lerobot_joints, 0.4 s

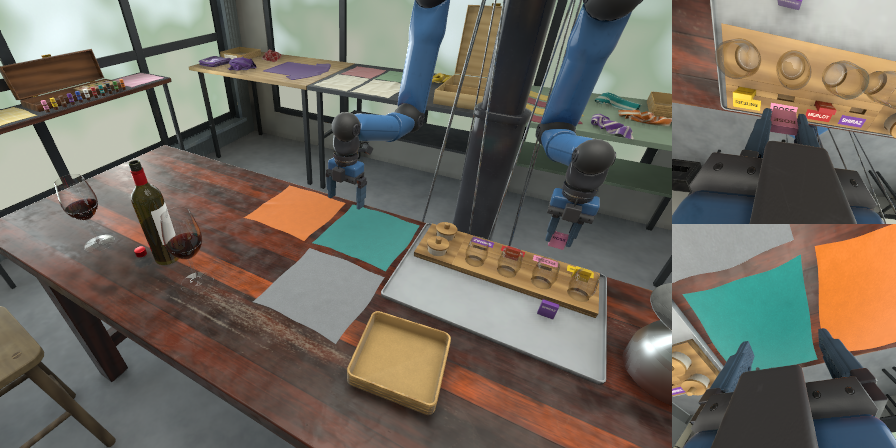R joints 5 3 105 0 -108 -5, 450 -250 125, 0 0 -100, 0 -100 0, 94. L joints 21 -18 127 0 -109 -15, 300 303 133, 0 1 -100, 10 -99 -1, 35. Torso joints 781. Base. Camera 1229 299 724, -65 -49 -59, -59 80 -1
{"right_j1.pos": 5.3, "right_j2.pos": 3.4, "right_j3.pos": 104.7, "right_j4.pos": 0.0, "right_j5.pos": -108.2, "right_j6.pos": -5.3, "right_grip.pos": 100, "left_j1.pos": 21.3, "left_j2.pos": -17.8, "left_j3.pos": 126.7, "left_j4.pos": -0.4, "left_j5.pos": -108.8, "left_j6.pos": -15.5, "left_grip.pos": 37, "t1.pos": 781.0, "forward.pos": 0.0, "left.pos": 0.0, "turn_left.pos": 0.0}

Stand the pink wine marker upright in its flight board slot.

{"right_j1.pos": 5.4, "right_j2.pos": 3.4, "right_j3.pos": 104.8, "right_j4.pos": 0.0, "right_j5.pos": -108.1, "right_j6.pos": -5.4, "right_grip.pos": 100, "left_j1.pos": 20.8, "left_j2.pos": -20.1, "left_j3.pos": 120.9, "left_j4.pos": -0.3, "left_j5.pos": -100.8, "left_j6.pos": -14.9, "left_grip.pos": 31, "t1.pos": 781.0, "forward.pos": 0.0, "left.pos": 0.0, "turn_left.pos": 0.0}
